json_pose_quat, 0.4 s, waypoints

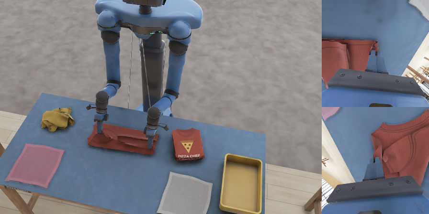R 543 -171 102, 52 -1 -85, -85 0 -52, 3. L 549 152 58, 49 0 -87, 87 0 49, 4. Base. Camera 1566 435 1691, -63 -14 -77, -23 97 1
{"right": {"position": [0.543, -0.171, 0.102], "rotation": [0.189, -0.681, 0.680, -0.194], "gripper": 0.003}, "left": {"position": [0.549, 0.152, 0.058], "rotation": [0.178, 0.683, 0.685, 0.179], "gripper": 0.004}, "base": [0.000, 0.000, 0.000]}

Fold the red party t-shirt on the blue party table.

{"right": {"position": [0.497, -0.173, 0.079], "rotation": [0.240, -0.665, 0.664, -0.245], "gripper": 0.001}, "left": {"position": [0.521, 0.151, 0.049], "rotation": [0.239, 0.665, 0.667, 0.238], "gripper": 0.003}, "base": [0.000, -0.001, 0.000]}
